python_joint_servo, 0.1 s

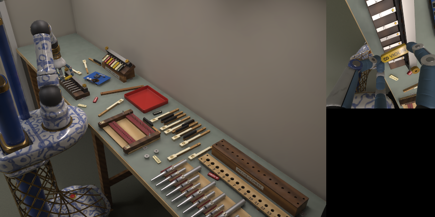R joints -68 32 -2 98 -6 51 119, 271 428 115, 8 -5 -100, 66 -75 9, 39, tips 0 -8 147, 57 33 148, -7 4 147. Torso joints 580. Base. Camera -303 -1464 1153, 48 67 -57, 81 -59 -2
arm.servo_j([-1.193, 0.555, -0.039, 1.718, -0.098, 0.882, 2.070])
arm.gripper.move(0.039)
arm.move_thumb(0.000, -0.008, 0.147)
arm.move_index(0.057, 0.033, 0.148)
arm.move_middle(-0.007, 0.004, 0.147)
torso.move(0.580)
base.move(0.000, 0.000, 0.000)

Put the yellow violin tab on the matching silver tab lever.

arm.servo_j([-1.241, 0.663, -0.056, 1.555, -0.080, 0.933, 2.180])
arm.gripper.move(0.024)
arm.move_thumb(0.000, -0.005, 0.145)
arm.move_index(0.046, 0.027, 0.150)
arm.move_middle(-0.003, 0.005, 0.145)
